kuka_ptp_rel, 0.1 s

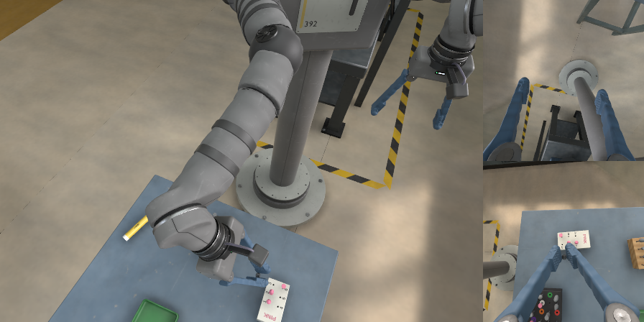R joints 97 -11 116 52 66 107 34, 722 -247 119, 17 51 -84, 95 -33 -1, 8. L joints 106 38 -89 119 -111 114 -158, 416 120 230, 0 0 -100, -37 -93 0, 124. Camera 860 -294 734, -56 4 -83, 7 100 0

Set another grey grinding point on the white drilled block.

R: PTP_REL {A1 -0.49, A2 -1.32, A3 -0.91, A4 -0.05, A5 2.84, A6 -3.09, A7 5.71}
R: GRIP(8.2)
